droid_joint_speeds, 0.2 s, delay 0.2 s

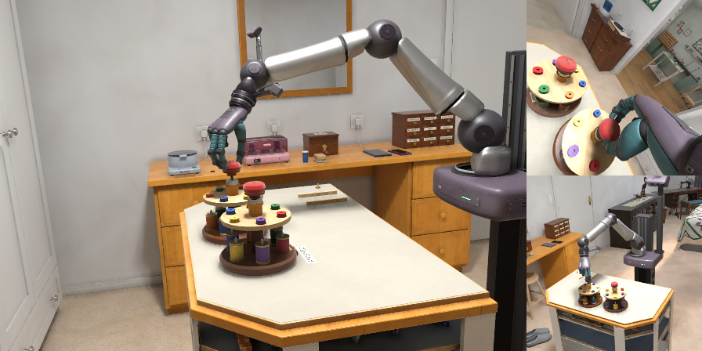R joints 30 46 29 61 8 51 -51, 706 -72 202, 0 0 -100, 83 56 0, 38, tips 14 20 124, 24 73 125, 6 73 125, -10 41 60, -22 41 54. Torso joints 663. Base. Camera 852 1077 432, -19 -96 -23, -98 20 -5

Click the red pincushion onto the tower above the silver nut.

[0.00, 0.01, 0.00, 0.01, 0.00, -0.02, -0.01, 0.75, 0.005, 0.000, 0.000, 0.000, 0.000, 0.000, 0.000, 0.000, 0.000, 0.000, 0.000, 0.000, 0.000, 0.000, 0.000, 0.000, 0.000, 0.000, 0.00]
